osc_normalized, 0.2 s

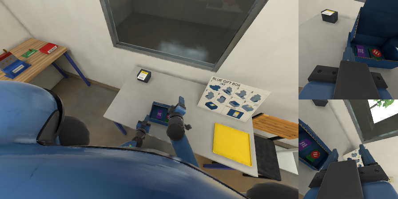R 455 -49 346, 91 2 -41, 40 -33 86, 70. L 403 128 116, 95 -1 -32, -2 -100 -2, 0. Base. Head 17 59. Camera 95 20 925, 49 15 -86, 29 -96 0

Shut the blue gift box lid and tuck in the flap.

[0.148, 0.123, -0.016, -0.171, 0.104, 0.079, -0.48, 0.031, 0.017, -0.004, -0.005, 0.069, -0.026, 1.00, 0.000, 0.000, 0.000, 0.000, 0.000]
